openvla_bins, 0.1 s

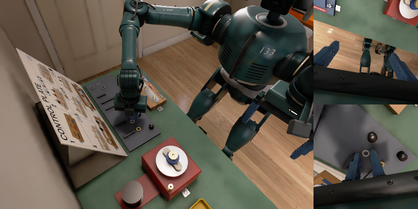R -96 54 781, -5 62 78, 100 8 -1, 21. L 258 68 452, -5 63 78, -67 -60 44, 110. Base. Camera 678, 5 -63 -78

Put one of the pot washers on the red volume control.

128 129 130 128 128 128 48 128 128 128 128 128 128 255 128 128 128
